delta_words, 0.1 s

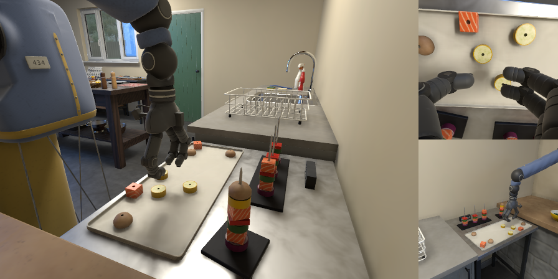R -105 263 504, 1 100 0, 36 -1 93, 41, tips 0 -33 158, 15 31 160, -15 31 160. Camera 340, 0 34 94, 100 -1 0

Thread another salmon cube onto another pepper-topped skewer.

R left 52 down 11 near 3 tipleft 1 open 1t500500500i500500500m500500500
